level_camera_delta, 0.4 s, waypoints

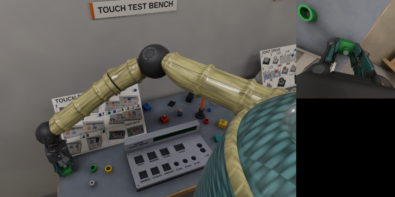R -385 763 487, 0 100 0, -86 0 -51, 39. Base. Camera 799, -1 61 79, 100 1 0

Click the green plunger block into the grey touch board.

R507482497500500500461
